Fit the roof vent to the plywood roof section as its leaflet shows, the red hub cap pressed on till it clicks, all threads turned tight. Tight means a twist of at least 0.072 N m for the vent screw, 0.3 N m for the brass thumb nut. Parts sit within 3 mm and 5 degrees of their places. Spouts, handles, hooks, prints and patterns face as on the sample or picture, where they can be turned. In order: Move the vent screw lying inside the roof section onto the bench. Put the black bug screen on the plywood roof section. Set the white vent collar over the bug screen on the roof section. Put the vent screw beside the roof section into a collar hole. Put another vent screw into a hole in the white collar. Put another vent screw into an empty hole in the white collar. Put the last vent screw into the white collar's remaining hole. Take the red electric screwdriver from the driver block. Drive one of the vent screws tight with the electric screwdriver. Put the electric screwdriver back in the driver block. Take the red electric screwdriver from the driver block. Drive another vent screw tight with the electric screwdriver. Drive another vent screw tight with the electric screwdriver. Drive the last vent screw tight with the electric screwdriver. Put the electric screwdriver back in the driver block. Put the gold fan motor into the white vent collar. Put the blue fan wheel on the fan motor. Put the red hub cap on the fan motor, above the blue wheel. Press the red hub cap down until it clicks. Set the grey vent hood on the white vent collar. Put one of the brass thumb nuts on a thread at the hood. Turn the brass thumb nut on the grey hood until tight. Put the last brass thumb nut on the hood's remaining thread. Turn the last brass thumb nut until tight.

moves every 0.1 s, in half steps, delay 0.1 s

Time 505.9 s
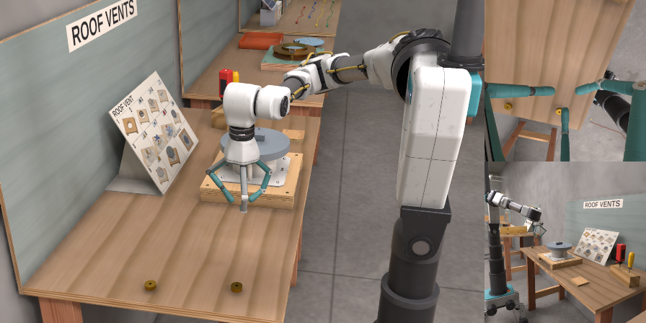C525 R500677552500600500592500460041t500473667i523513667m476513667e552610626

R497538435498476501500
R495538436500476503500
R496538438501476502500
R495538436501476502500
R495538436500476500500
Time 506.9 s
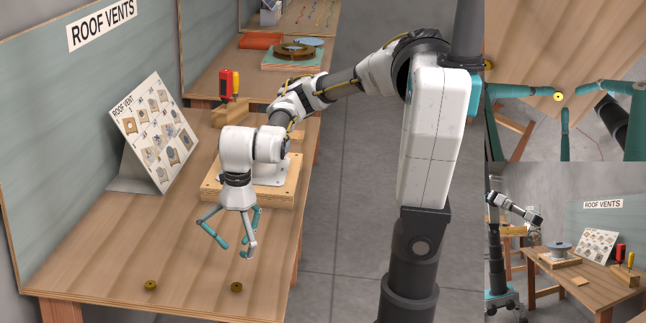C525 R498692528500600500600500492041t500473667i523513667m476513667e539620610

R497534442498478501500
R499528451498482501500
R499518468501488502500
hold
hold
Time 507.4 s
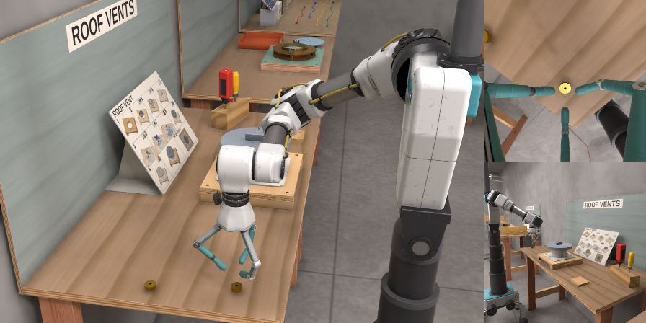C525 R497698519500600500600500505041t500473667i523513667m476513667e534624602

R502498496500500500500
R500498497
hold
R500508497
R503528498
R506548498
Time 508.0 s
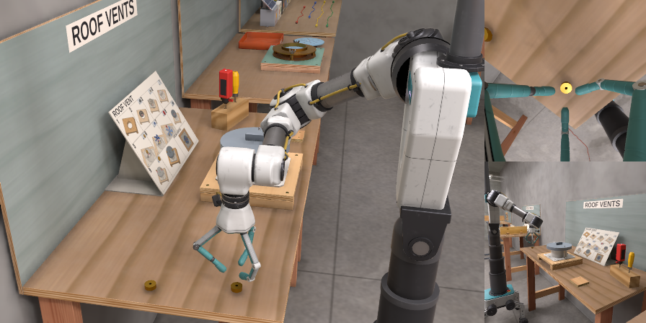C525 R497700519500600500600500505041t500473667i523513667m476513667e534625602

R506562498
R503562498
R503552498
R502534499
R503518498
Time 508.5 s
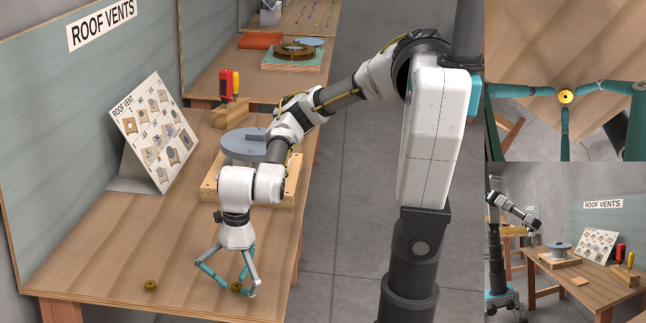C525 R497710519500600500600500505041t500473667i523513667m476513667e536629600

hold
hold
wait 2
Rt500505500i495497500m505498500
Rt500510500i491495500m509495500
Rt500508496i491495496m509495496
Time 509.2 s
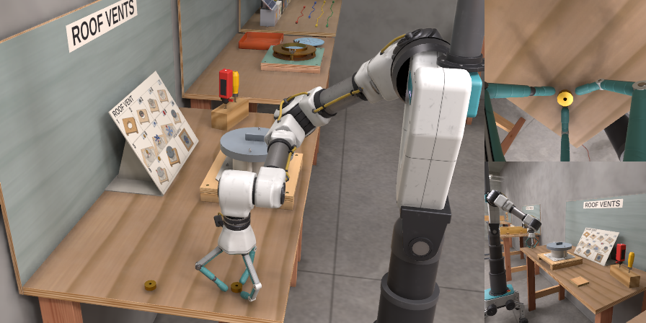C525 R497712519500600500600500505035t500476667i521512667m479512667e537630600

Rt500501500i499500500m501500500
Rt500504499i496498499m504498499
Rt500515493i483490492m517490492
Rt500525483i472483480m528483480
Rt500526481i470483477m530482477
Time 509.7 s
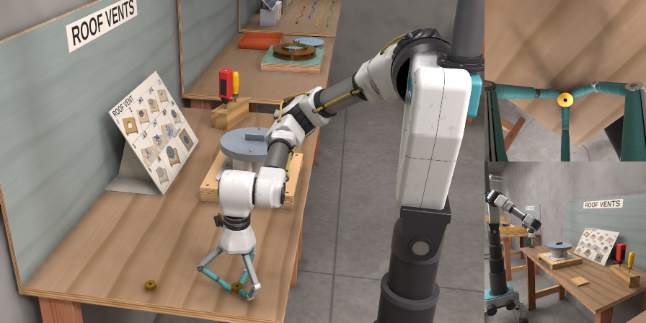C525 R497712519500600500600500505021t500484665i515509666m485509666e537630600

Rt500521486i474485481m526485481
Rt500517491i476485484m524485484
Rt500515492i478485485m523486485
Rt500515493m522486486
Rt500515492i479487486m521487486
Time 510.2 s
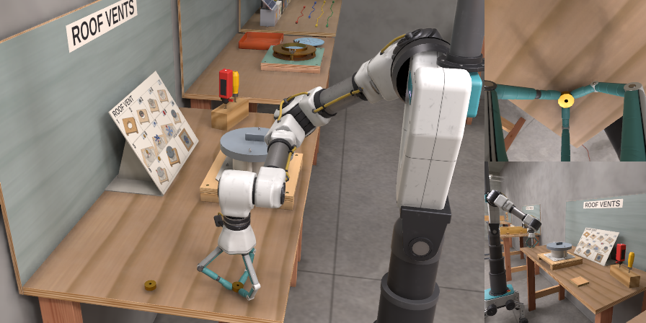C525 R497712519500600500600500505020t500485664i514509666m485509666e537630600

Rt500515492
R500496500t500514493i480488488m520488488
R502480509500502500500
R503462525
R507442560500506500500t500513493i481489488m519489488
